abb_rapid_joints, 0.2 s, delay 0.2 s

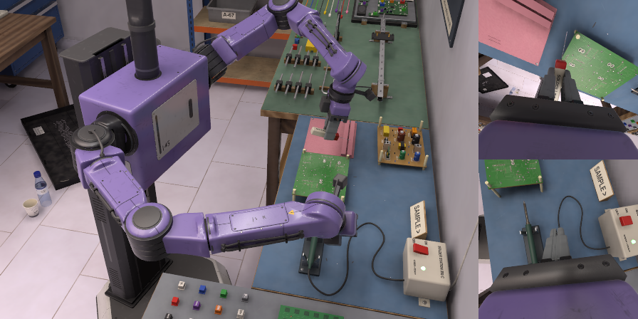R joints 84 32 100 70 92 81 -97, 621 -61 899, 4 66 -75, 96 19 22, 1. L joints 135 54 47 106 -29 -104 -79, 458 275 916, -15 -2 -99, 49 -87 -6, 17. Torso joints 638. Base. Camera 835 -920 1748, -39 70 -60, 87 49 -1
T_ROB_R: MoveAbsJ [83.8,32.4,100.4,70.4,92.3,81.1,-96.7], vmax, fine, tool0;
T_ROB_R: g_MoveTo 1.2;
T_ROB_L: MoveAbsJ [134.8,54.5,46.8,105.7,-28.7,-103.6,-78.8], vmax, fine, tool0;
T_ROB_L: g_MoveTo 16.8;
Set_torso [637.9];
Set_base [0.0,0.0,0.0];

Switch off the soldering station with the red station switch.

T_ROB_R: MoveAbsJ [90.8,20.3,92.5,63.2,71.2,63.1,-79.3], vmax, fine, tool0;
T_ROB_R: g_MoveTo 0.0;
T_ROB_L: MoveAbsJ [139.6,47.8,38.1,99.8,-30.8,-90.5,-43.2], vmax, fine, tool0;
T_ROB_L: g_MoveTo 0.0;
